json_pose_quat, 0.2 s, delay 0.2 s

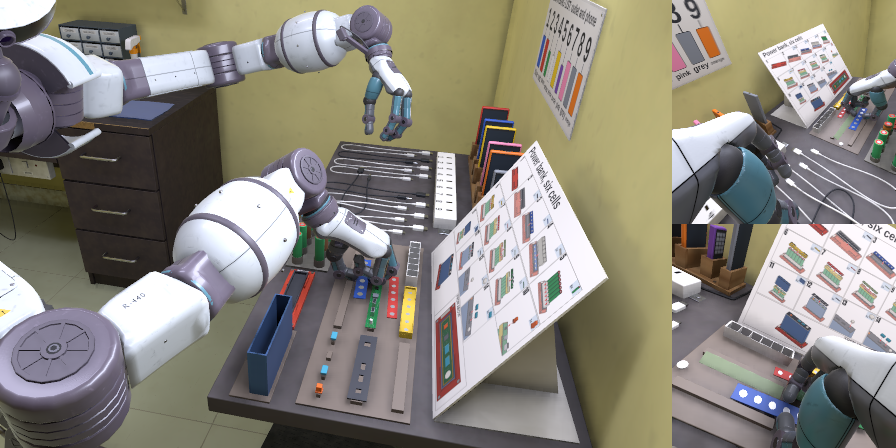R 784 65 6, 3 11 -99, 100 -6 2, 5, tips 24 40 133, 27 76 136, 9 54 80. L 758 445 171, -17 -26 -95, -85 53 0, 30, tips 21 -33 153, 30 -83 155, 6 -83 155. Base. Camera 855 -712 578, -14 86 -50, 98 18 4
{"right": {"position": [0.784, 0.065, 0.006], "rotation": [0.033, -0.727, -0.684, -0.048], "gripper": 0.005, "thumb": [0.024, 0.040, 0.133], "index": [0.027, 0.076, 0.136], "middle": [0.009, 0.054, 0.080]}, "left": {"position": [0.758, 0.445, 0.171], "rotation": [0.138, 0.477, -0.865, 0.074], "gripper": 0.030, "thumb": [0.021, -0.033, 0.153], "index": [0.030, -0.083, 0.155], "middle": [0.006, -0.083, 0.155]}, "base": [0.000, 0.000, 0.000]}

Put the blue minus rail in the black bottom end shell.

{"right": {"position": [0.782, 0.064, 0.044], "rotation": [0.035, -0.728, -0.683, -0.048], "gripper": 0.000, "thumb": [0.025, 0.044, 0.131], "index": [0.028, 0.071, 0.134], "middle": [0.009, 0.056, 0.079]}, "left": {"thumb": [0.021, -0.032, 0.153]}}
